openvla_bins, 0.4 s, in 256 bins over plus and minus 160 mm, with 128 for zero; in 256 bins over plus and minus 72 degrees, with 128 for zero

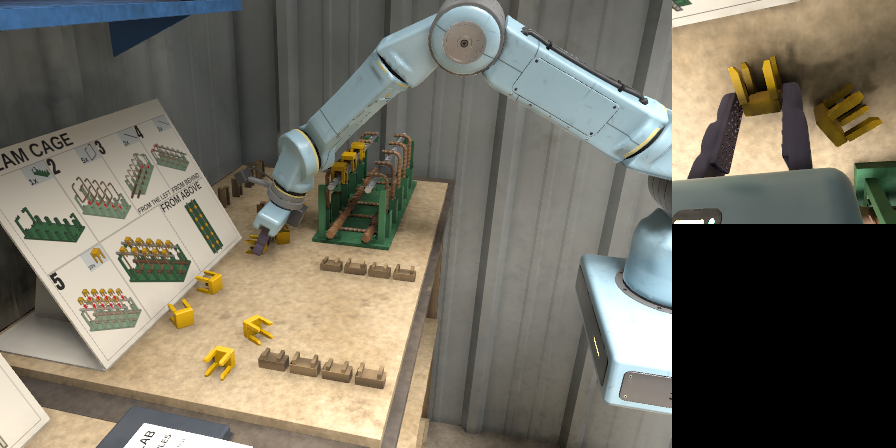R -131 29 1043, -41 80 44, 22 -38 90, 34. Base. Camera 468, 0 -92 -39

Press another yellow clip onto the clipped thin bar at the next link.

128 129 128 128 128 128 0 128 128 128
